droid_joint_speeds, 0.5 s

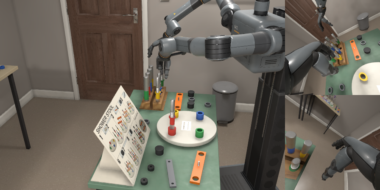R joints 28 120 -61 108 -105 26 -124, 441 -522 236, 0 -1 -100, 87 -50 1, 96, tips 17 -13 122, 29 106 123, 6 107 125, -18 107 121. L joints 88 39 -86 106 95 -39 -7, 477 -132 276, 0 -1 -100, -2 100 -1, 36, tips 16 -20 124, 26 -73 124, 6 -73 124, -13 -41 66. Torso joints 717. Base. Camera 800 1314 916, -12 -88 -46, -99 15 -3

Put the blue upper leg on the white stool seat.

[0.00, 0.01, 0.00, 0.00, 0.01, 0.00, -0.01, 0.00, 0.000, 0.000, 0.000, 0.000, 0.000, 0.000, 0.000, 0.000, 0.000, 0.000, 0.000, 0.000, 0.12, -0.77, 0.02, -0.70, -0.03, -0.05, 0.11, 0.62, 0.000, 0.000, 0.000, 0.000, 0.000, 0.000, 0.000, 0.000, 0.000, 0.000, 0.000, 0.000, -0.003, 0.000, 0.000, 0.000]
